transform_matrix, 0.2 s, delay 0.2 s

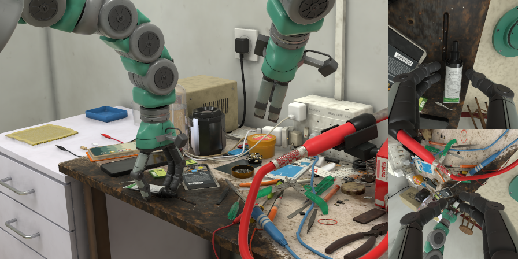R 738 -186 236, 29 47 -84, -82 -32 -47, 22, tips 0 -20 145, 12 19 147, -12 19 147. L 727 103 18, 0 2 -100, -100 1 0, 46, tips 0 32 145, 12 -31 147, -12 -31 147. Camera -94 -848 505, 67 69 -28, 70 -71 -4
right matrix: 0.489 -0.823 0.291 0.738 -0.823 -0.324 0.467 -0.186 -0.290 -0.468 -0.835 0.236; gripper: 0.022; thumb: 0.000 -0.020 0.145; index: 0.012 0.019 0.147; middle: -0.012 0.019 0.147
left matrix: -0.012 -1.000 -0.001 0.727 -1.000 0.012 0.019 0.103 -0.019 0.002 -1.000 0.018; gripper: 0.046; thumb: 0.000 0.032 0.145; index: 0.012 -0.031 0.147; middle: -0.012 -0.031 0.147

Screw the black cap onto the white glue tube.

right matrix: 0.489 -0.823 0.291 0.738 -0.823 -0.324 0.467 -0.186 -0.290 -0.467 -0.835 0.236; gripper: 0.023; index: 0.012 0.020 0.147
left matrix: -0.011 -0.992 0.127 0.718 -1.000 0.010 -0.006 0.104 0.005 -0.127 -0.992 0.067; thumb: 0.000 0.033 0.145; index: 0.012 -0.032 0.147; middle: -0.012 -0.032 0.147
